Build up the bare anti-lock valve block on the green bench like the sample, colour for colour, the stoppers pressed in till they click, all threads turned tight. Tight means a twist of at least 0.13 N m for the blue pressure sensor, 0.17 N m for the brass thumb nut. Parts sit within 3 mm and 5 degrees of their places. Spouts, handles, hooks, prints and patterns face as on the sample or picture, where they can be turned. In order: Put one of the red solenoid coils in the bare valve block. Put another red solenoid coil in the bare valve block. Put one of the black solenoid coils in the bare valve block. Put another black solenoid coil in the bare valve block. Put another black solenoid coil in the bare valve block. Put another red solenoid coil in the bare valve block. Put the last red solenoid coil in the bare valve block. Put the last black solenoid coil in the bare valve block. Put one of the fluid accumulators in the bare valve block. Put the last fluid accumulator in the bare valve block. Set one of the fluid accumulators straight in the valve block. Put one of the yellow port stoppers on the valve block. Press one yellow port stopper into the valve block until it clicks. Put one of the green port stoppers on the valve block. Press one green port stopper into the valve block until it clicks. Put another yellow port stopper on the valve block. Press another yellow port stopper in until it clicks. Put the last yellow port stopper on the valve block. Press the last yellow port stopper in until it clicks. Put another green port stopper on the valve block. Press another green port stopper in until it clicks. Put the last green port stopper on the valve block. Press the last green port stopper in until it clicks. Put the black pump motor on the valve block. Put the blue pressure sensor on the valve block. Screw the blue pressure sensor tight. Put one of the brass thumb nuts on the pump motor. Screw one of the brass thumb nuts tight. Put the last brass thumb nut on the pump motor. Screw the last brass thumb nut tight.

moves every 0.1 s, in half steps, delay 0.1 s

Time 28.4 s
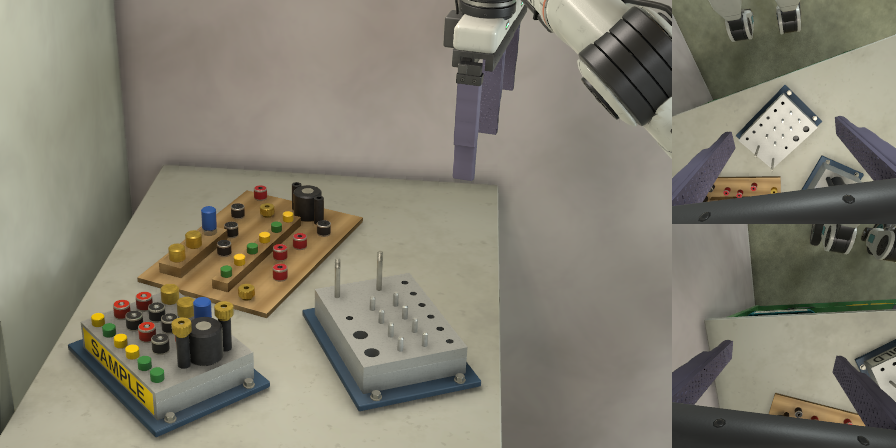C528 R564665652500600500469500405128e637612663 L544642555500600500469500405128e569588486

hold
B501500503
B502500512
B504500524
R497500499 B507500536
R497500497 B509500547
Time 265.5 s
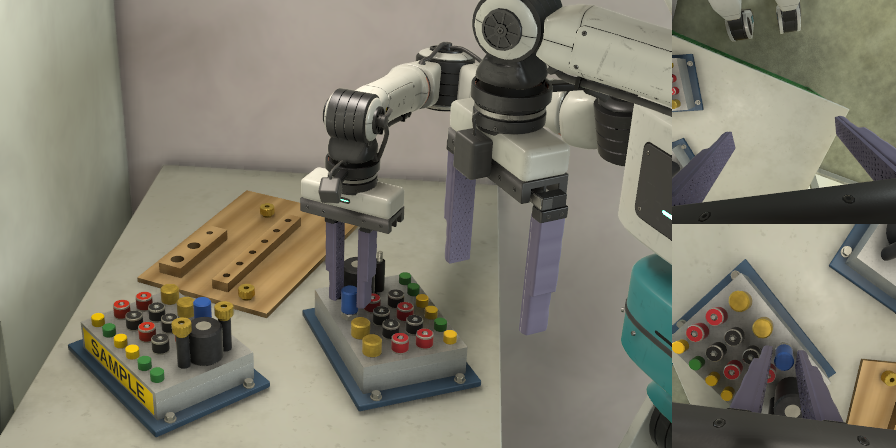C528 R507704571499600500404499528030e542649638 L539642477500600500541500409128e605587441

R500500500500388500500
R500500500500388500500
R500500500500390500500
R498500501500390500500
R500500500501390502500
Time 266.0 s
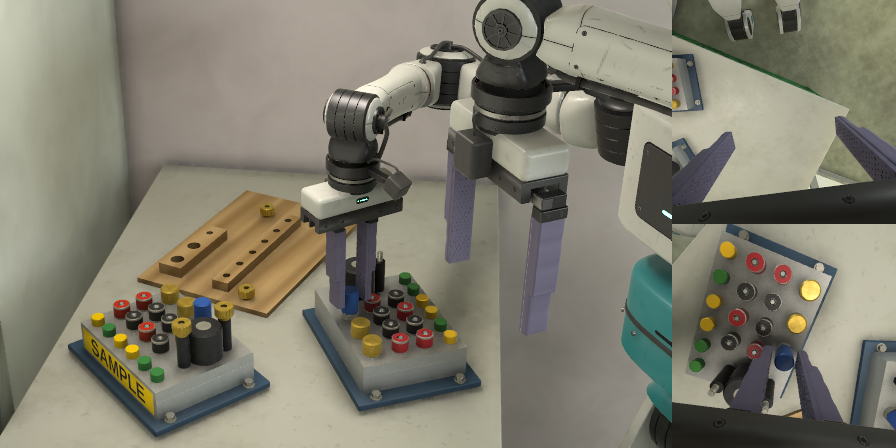C528 R507704571500600499428499431030e542649638 L539642477500600500541500409128e605587441

R500500500501390502500
R500500500502390499500
R500500500502390499500e498492501
R500500500500388500500
R500498500500390500500
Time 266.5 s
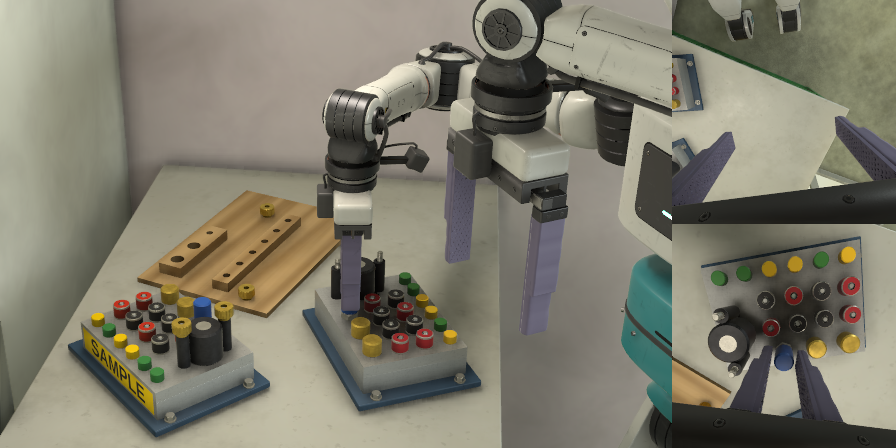C528 R507704571500600500523500403030e542648638 L539642477500600500541500409128e605588441

R500500500500390500500
R500500500500414500500
R500500500500458500500
hold
hold
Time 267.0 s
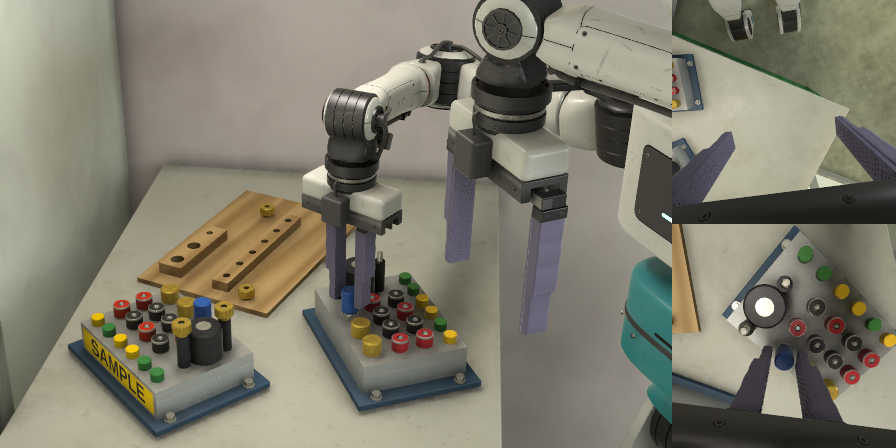C528 R507704571500600500581500441030e542648638 L539642477500600500541500409128e605588441

R500500500501500502488
hold
hold
hold
hold
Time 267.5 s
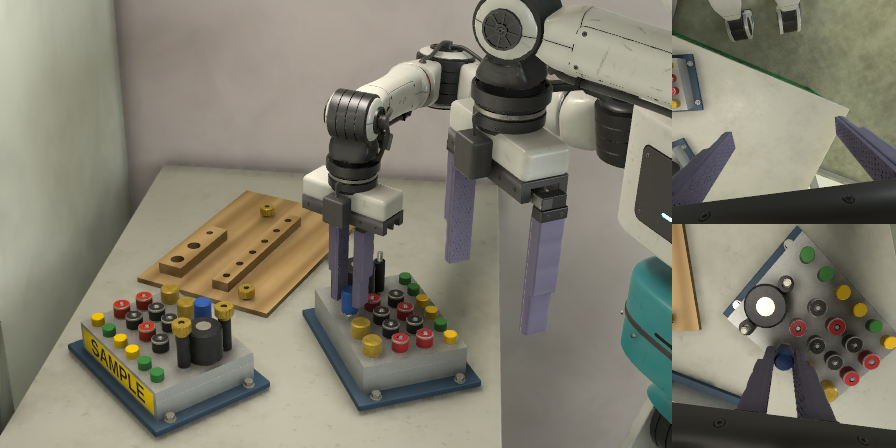C528 R507704571499600500581501441022e542648638 L539642477500600500541500409128e605588441

hold
R500500500500526500500
R500500500499570498500
R500500500499600498500
R500500500500610500500
R500500500500610500500
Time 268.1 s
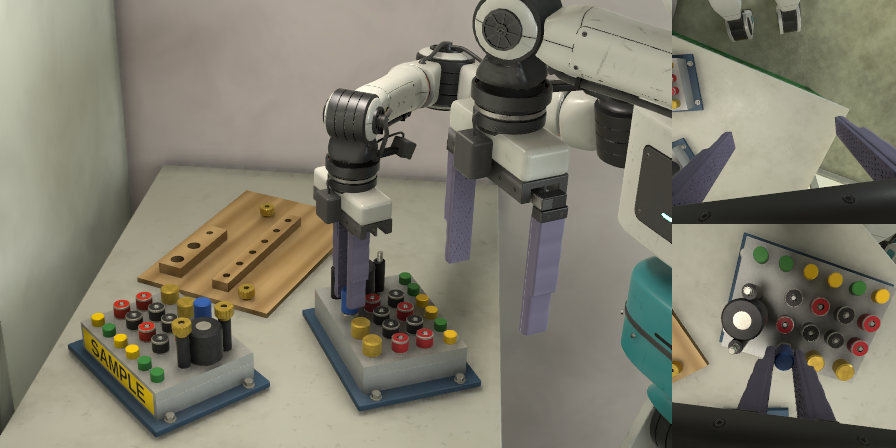C528 R507704572500600500528500404022e542649638 L539642477500600500541500409128e605588441

R500500500500610500500
R500500500498610501500e505494504
R500500500498610501500
R500500500500610500500
R500500500499612498500
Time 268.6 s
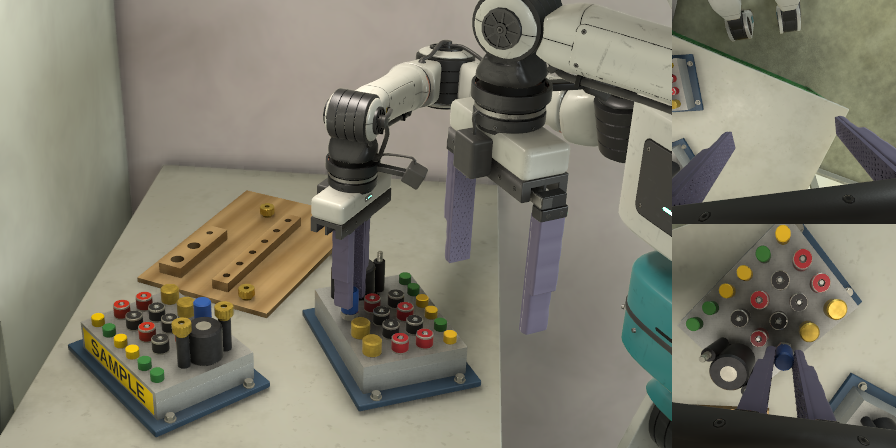C528 R507704572500600500432500427022e542648637 L540642477500600500541500409128e604586441

R500500500498612501500
R500500500498610501500
R500500500500610500500
R500500500500610500500e499492503
R500502500498610501500
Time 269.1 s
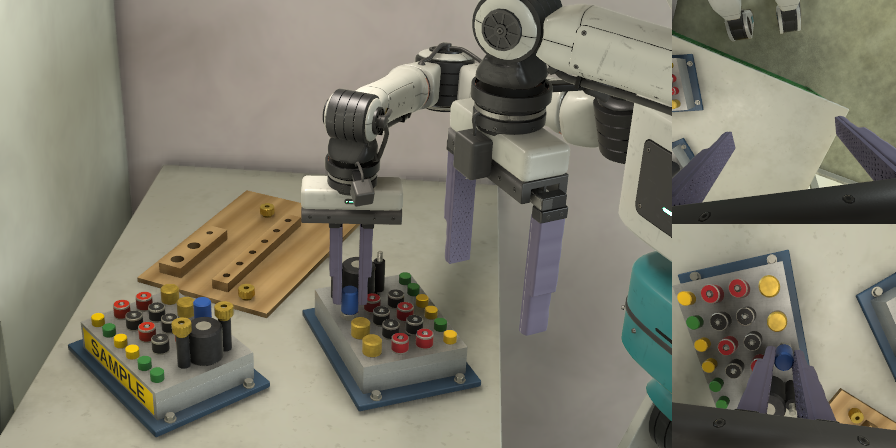C528 R507704572500600500402500522022e542648638 L539642477500600500541500409128e605587441

R500502500498612501500
R500502500500612500500
R500502500500610500500
R500502500498610501500
R500502500500610500500
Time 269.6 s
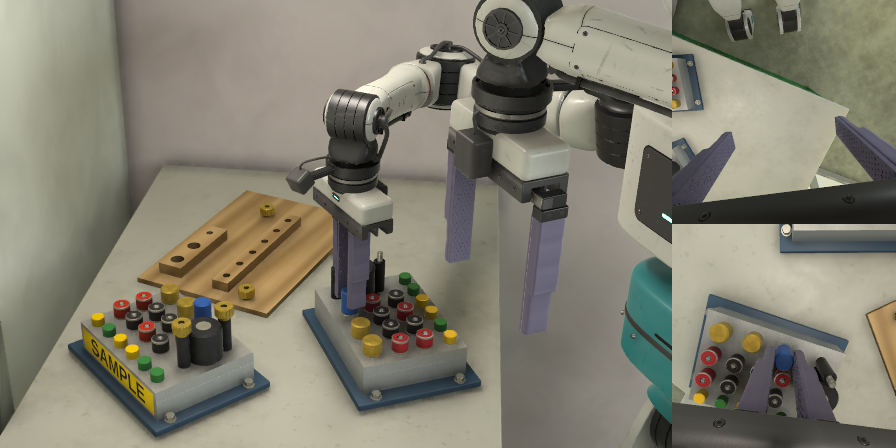C528 R507704572500600500470500595022e542648638 L540642477500600500541500409128e605588441

R500502500500610500500
R500502500500610500500
R500502500500612500500
R500502500498612501500e505496504
R500502500498610501500
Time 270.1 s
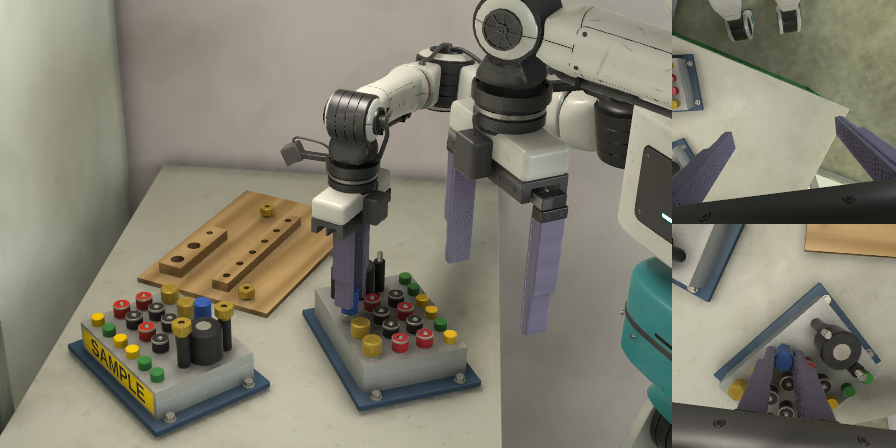C528 R507704571499600500567500574022e542649638 L539642477500600500540500409128e605587441

R500502500500610500500
R500502500499610498500
R500502500499610498500
R500502500500586500500
R500502500500542500500
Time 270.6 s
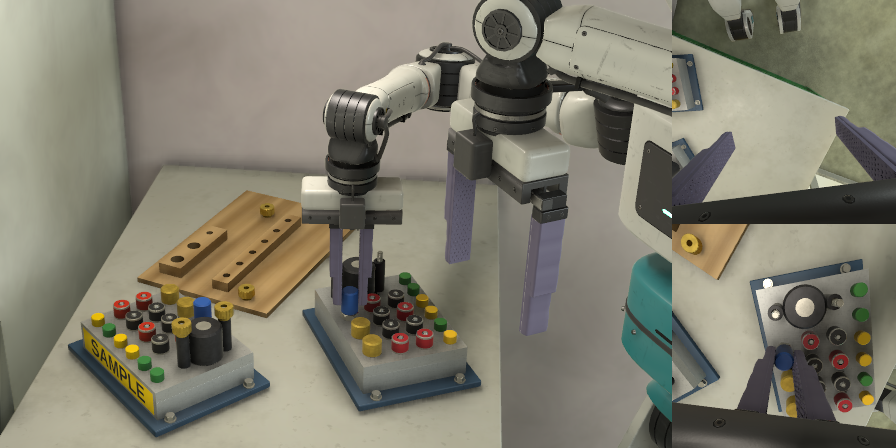C528 R507704571500600500599500487022e542649637 L540642477500600500541500409128e605587441

hold
hold
R500502500500500500510
R500502500500500500508
hold
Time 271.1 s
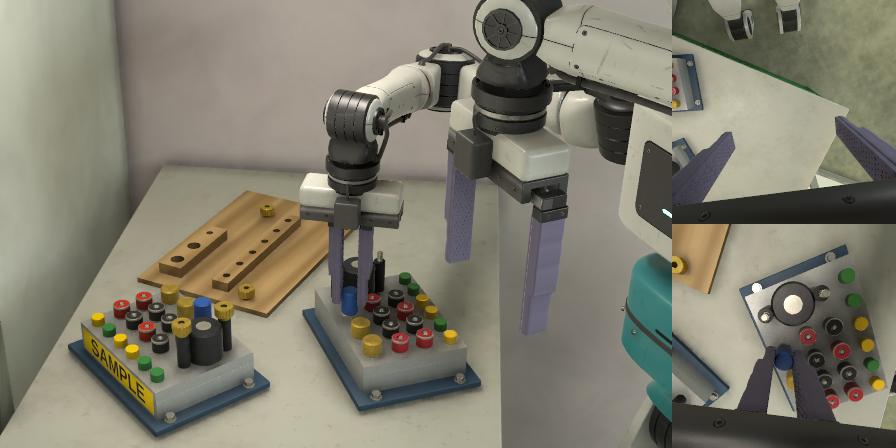C528 R507704571500600500598500481022e542649637 L540642477500600500541500409128e605587441

hold
hold
hold
R500498500500492500500
R500498500500452500500
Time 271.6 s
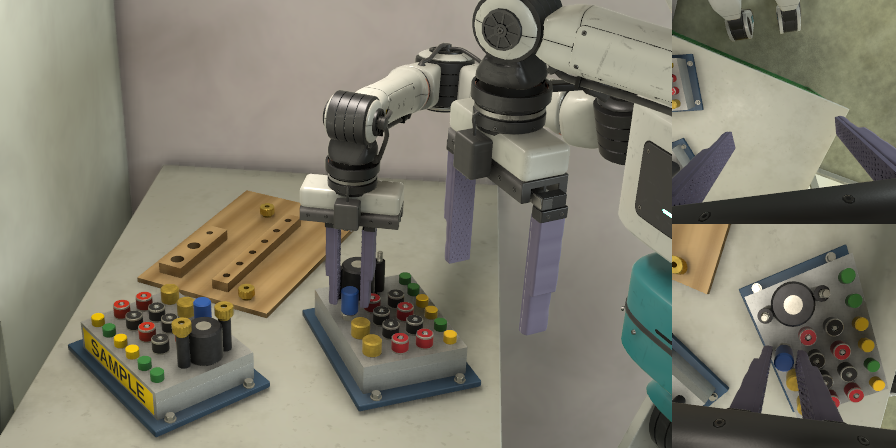C528 R507704572500600500599500484030e542649637 L540642477500600500541500409128e605587441

R500498500500412500500e503494505
R500500500500394500500
R500500500500390500500
R500500500500390500500
R500500500500390500500
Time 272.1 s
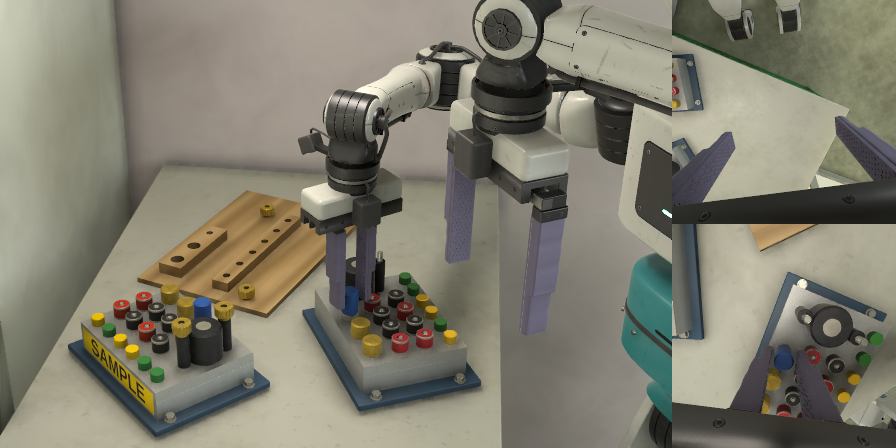C528 R507704572500600500571500570030e542649638 L539642477500600500541500409128e605587441

R500500500500388500500
R500500500500388500500
R500500500501390502500e502496504
R500500500501390502500
R500500500500390500500
